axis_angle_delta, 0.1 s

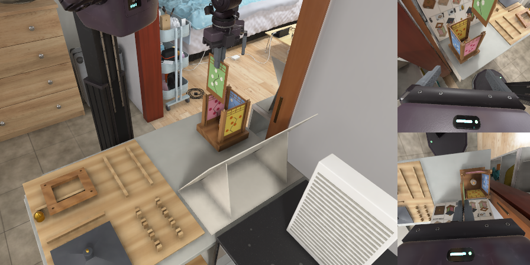R 480 -42 342, -1 -1 -100, 45 89 -1, 3. L 411 201 267, 29 -58 -76, -90 -44 0, 110. Base. Camera 826 -838 814, -34 66 -67, 87 49 4

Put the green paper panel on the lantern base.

right position: 0.1 0.2 -0.8; rotation: 0.31 -0.04 0.95 0.7; gripper: 0.0
left position: 0.0 -0.1 0.0
base: 0.0 0.0 0.0
